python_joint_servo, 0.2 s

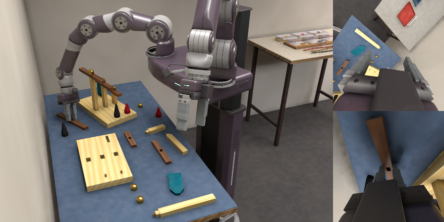R joints 43 77 13 62 30 41 5, 428 -433 23, 11 35 -93, -94 -25 -21, 24. L joints 35 2 13 126 0 20 75, 350 392 362, 27 20 -94, 89 31 32, 94. Torso joints 812. Base. Camera 870 1016 845, -50 -72 -48, -82 58 -1
right.servo_j([0.754, 1.344, 0.231, 1.087, 0.526, 0.717, 0.080])
right.gripper.move(0.024)
left.servo_j([0.617, 0.034, 0.219, 2.197, 0.001, 0.348, 1.303])
left.gripper.move(0.094)
torso.move(0.812)
base.move(0.000, 0.000, 0.000)

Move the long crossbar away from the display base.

right.servo_j([0.753, 1.345, 0.230, 1.085, 0.525, 0.718, 0.083])
right.gripper.move(0.044)
